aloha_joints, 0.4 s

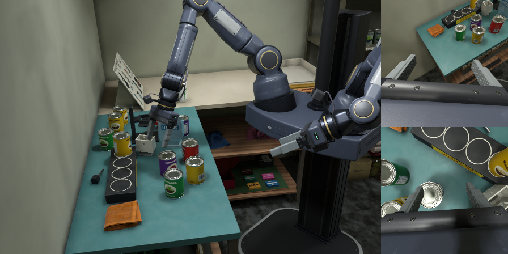R joints 33 35 12 110 107 -14 40, 497 -350 133, 42 0 -91, -1 -100 0, 83. L joints 18 21 0 121 69 43 26, 457 152 283, 44 -74 -51, -90 -37 -24, 110. Torso joints 561. Base. Camera 1189 619 766, -60 -67 -44, -73 68 -4
[0.315, 0.367, -0.004, 2.113, 1.202, 0.751, 0.448, 1.00, 0.574, 0.614, 0.209, 1.920, 1.864, -0.238, 0.699, 0.76, 0.561, 0.000, 0.000, 0.000]

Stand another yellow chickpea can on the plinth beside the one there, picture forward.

[0.315, 0.367, -0.003, 2.113, 1.203, 0.750, 0.448, 1.00, 0.749, 0.652, 0.455, 1.952, 1.983, -0.321, 0.241, 0.76, 0.561, 0.000, 0.000, 0.000]
